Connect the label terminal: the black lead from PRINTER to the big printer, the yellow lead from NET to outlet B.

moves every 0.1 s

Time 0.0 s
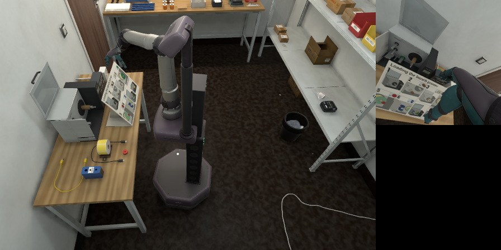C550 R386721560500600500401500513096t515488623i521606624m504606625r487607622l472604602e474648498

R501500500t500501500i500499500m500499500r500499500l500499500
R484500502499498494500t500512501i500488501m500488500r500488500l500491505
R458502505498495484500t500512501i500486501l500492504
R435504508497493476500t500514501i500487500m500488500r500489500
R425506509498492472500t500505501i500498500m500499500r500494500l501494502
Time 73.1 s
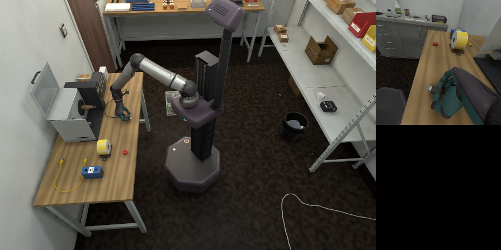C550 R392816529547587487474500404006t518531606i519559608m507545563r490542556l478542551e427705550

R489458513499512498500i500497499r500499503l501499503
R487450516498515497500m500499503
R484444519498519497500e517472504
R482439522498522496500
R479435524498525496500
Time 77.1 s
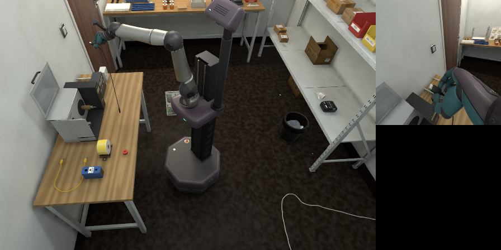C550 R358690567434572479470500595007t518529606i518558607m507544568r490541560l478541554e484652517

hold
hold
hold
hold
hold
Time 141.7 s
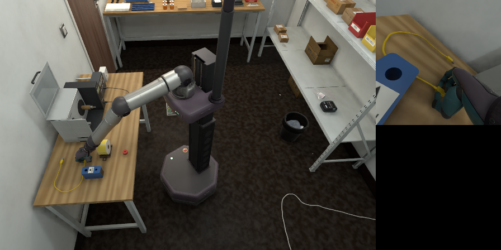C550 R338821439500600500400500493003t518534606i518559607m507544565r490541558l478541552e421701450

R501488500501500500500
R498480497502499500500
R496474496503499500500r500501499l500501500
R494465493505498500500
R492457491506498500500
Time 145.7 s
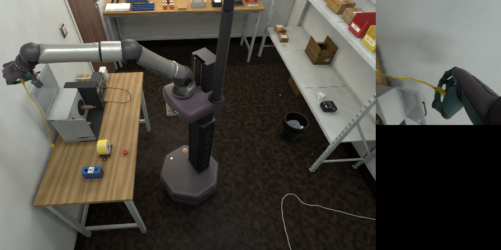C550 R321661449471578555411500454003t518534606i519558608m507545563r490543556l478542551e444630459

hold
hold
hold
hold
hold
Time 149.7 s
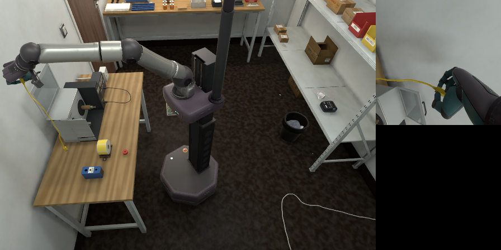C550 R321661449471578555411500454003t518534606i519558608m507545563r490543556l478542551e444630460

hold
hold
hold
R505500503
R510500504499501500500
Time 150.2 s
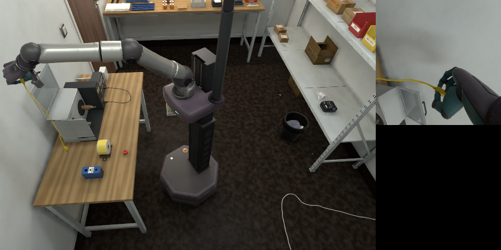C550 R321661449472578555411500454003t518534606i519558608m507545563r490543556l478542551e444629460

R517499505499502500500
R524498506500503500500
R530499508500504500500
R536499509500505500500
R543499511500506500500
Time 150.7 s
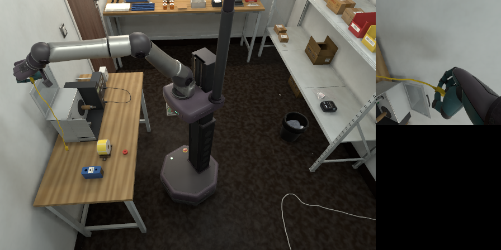C550 R332661452474579556409500458003t518534606i519558608m507545563r490543556l478542551e454622459

R549499513500507500500
R555499515500508500500
R560499516500509499500
R564499517500509499500e553479511
R565500517500509499500
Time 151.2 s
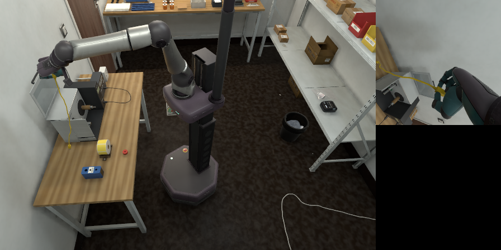C550 R356661458480579558405500469003t518534606i519558608m507545563r490543556l478542551e474612462

R561500517500509499500
R556500515500508499500
R549499514500508499500
R543499512501507500500
R537499511501506500500
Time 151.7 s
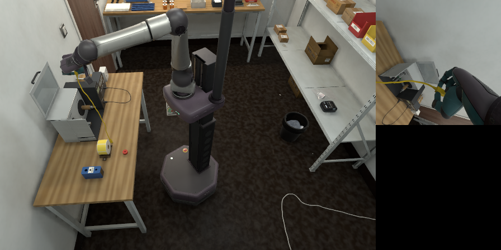C550 R378661464487579560402500479003t518533606i519558608m507545563r490543556l478542551e491606474

R531499509501505500500
R524499508
R517499506500503499500
R511500504
hold
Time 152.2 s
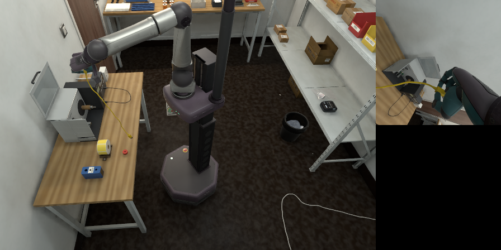C550 R386661466490579561401500483003t518533606i519558608m507545563r490543556l478542551e495604483

hold
hold
hold
hold
hold
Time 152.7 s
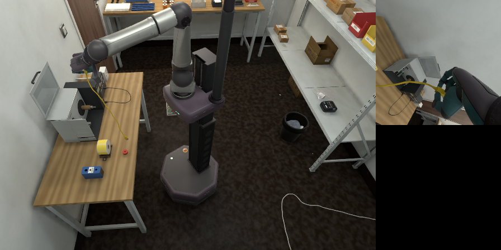C550 R386661466490579561401500484003t518533606i519558608m507545563r490543556l478542551e495604484

hold
hold
B498498500
B494492501
B489484503
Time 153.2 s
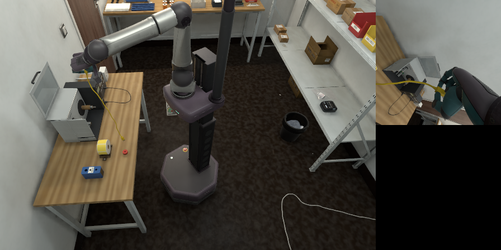C550 R386661467490578561401500483003t518533606i519558608m507545563r490543556l478542551e495604485

B484476504
B478470505
B473463506
R501499502 B469457507
B466452507
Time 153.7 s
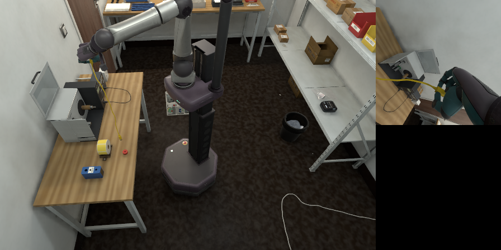C550 R387661488489579561402500481003t518533606i519558608m507545563r490543556l478542551e495604506

B464448508
B461445509
B459442509
B458441509
B458440509
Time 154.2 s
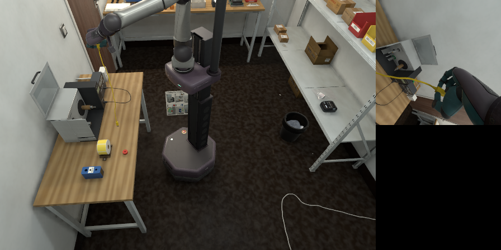C550 R387661520487579560402500478003t518533606i519558608m507545563r490543556l478542551e495604540

B458441509
B459443509
B461445509
B464448509
B467453508
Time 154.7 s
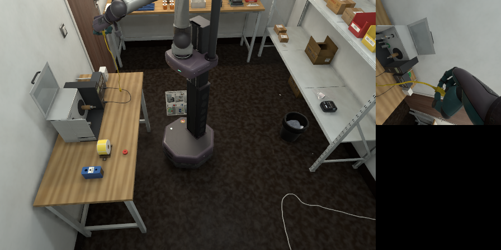C550 R386661549485579560403500475003t518533606i519558608m507545563r490543556l478542551e493604576

B470459506
B474464505
B479470505
B484477504
B490485502
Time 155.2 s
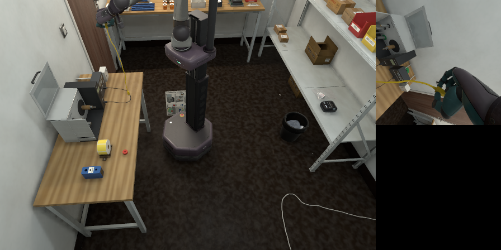C550 R385661570484579559404500473003t518533606i519558608m507545563r490543556l478542551e491604597

B495493501
hold
hold
hold
hold
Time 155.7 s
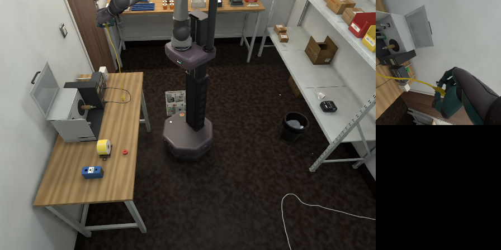C550 R385661570484579560404500473003t518533606i519558608m507545563r490543556l478542551e491604599

hold
hold
hold
hold
hold
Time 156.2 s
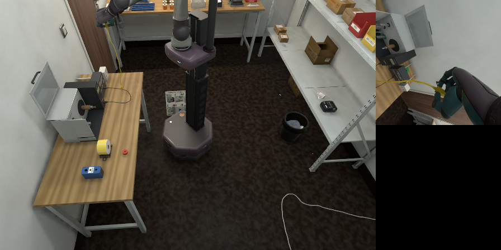C550 R385661570484579560404500473003t518533606i519558608m507545563r490543556l478542551e491604599

hold
hold
hold
hold
R500499498500499500500
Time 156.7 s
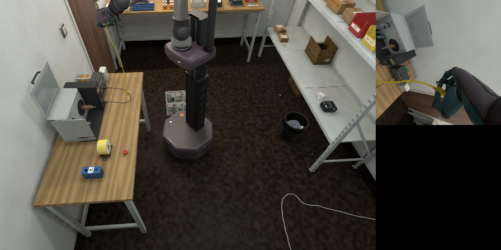C550 R385661570484579560404500473003t518533606i519558608m507545563r490543556l478542551e491604599

R499500493500498500500
R498500486500496500500
R497500480500495500500
R495499474500494500500
R494499470499493500500
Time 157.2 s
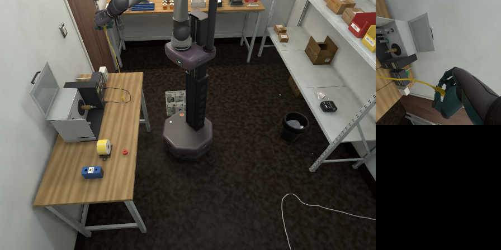C550 R384661563480578559405501467003t518533606i519558608m507545563r490543556l478542551e491605595

R493499467499492500500
R494500466499491500500
R494499465500491501500
R494499465500491501500
R493499466500491500500
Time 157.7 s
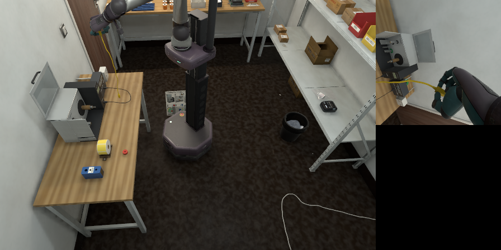C550 R381661547473578556410500456003t518533606i519558608m507545563r490543556l478542551e490607586

R493501466499491500500
R494507470499492500500
R496515474499493500500
R497526481499494500500
R498536486
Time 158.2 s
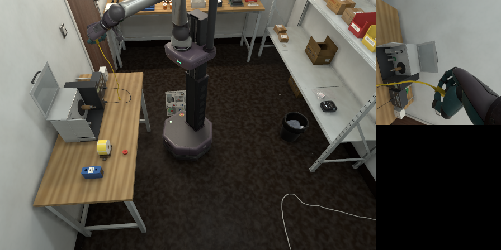C550 R378666535467579552415500447003t518533606i519558608m507545563r490543556l478542551e487609578

R498546493
R499552497500499500500
R500552501
R501547502
R500539504
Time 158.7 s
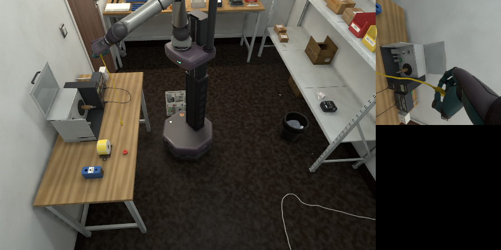C550 R378687533467579552416501446003t518533606i519558608m507545563r490543556l478542551e487613570

R500533504
R500527507499500500500
R499525509498500500500
R498525516497500499500
R497528523497500498500
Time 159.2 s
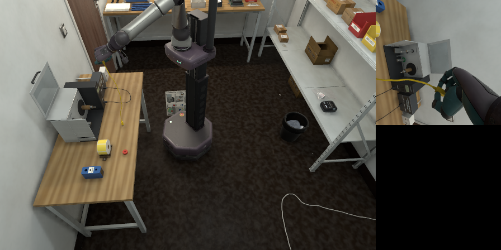C550 R377699536467580551416500446003t518533606i519558608m507545563r490543556l478542551e486616565

R496532532496500497500
R495534536496500497500
R497525528496500498500
R499514517
R500504506
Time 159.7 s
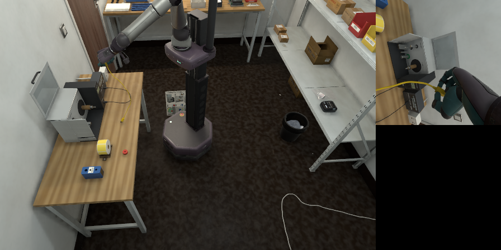C550 R376709546470583547416500446003t518533606i519558608m507545563r490543556l478542551e483616565

hold
hold
hold
hold
hold
R499499502
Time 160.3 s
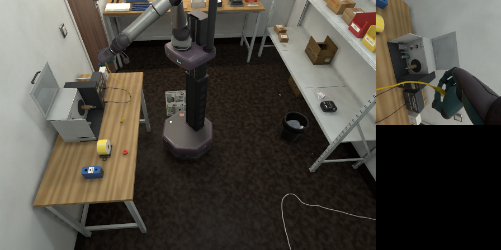C550 R376710546470583547416500446003t518533606i519558608m507545563r490543556l478542551e483616565

hold
hold
hold
hold
hold
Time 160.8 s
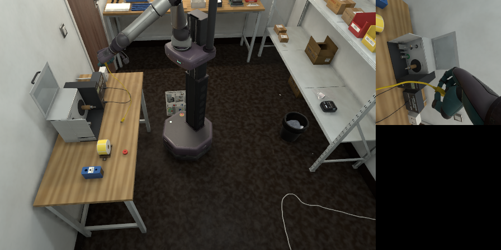C550 R376710546470583547416500446003t518533606i519558608m507545563r490543556l478542551e483616565

R498515518498500499500
R495531535496500498500
R493544551494500496500
R492547554493500496500
R493547555493499496500
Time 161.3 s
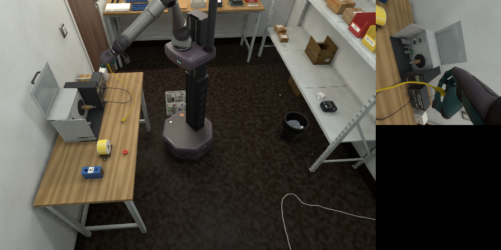C550 R373724561473587542416500446003t518533606i519558608m507545563r490543556l478542551e476618564

R493548554493499496500
R493548554493497495500
R493549554492495495500
R492549553492492495500
R492550552492489495500
